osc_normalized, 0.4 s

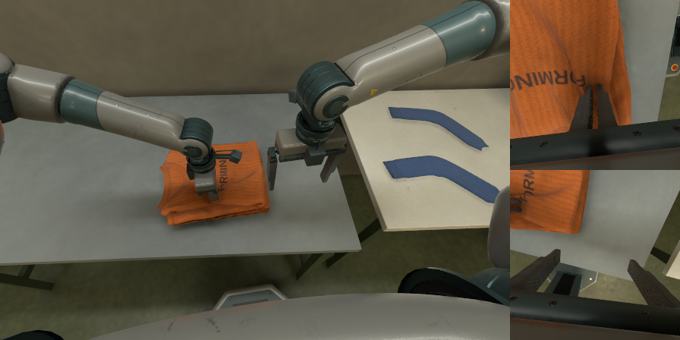R 405 -159 1008, -1 0 -100, 3 -100 0, 128. L 472 72 868, 0 0 -100, -100 -2 0, 8. Base. Head -8 55. Camera 127 -11 1481, 56 -8 -82, -14 -99 0

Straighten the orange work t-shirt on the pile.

[0.000, 0.000, 0.000, 0.000, 0.000, 0.000, -1.00, -0.067, -0.009, -0.007, 0.001, 0.001, 0.014, 0.86, 0.000, 0.000, 0.000, 0.000, 0.000]
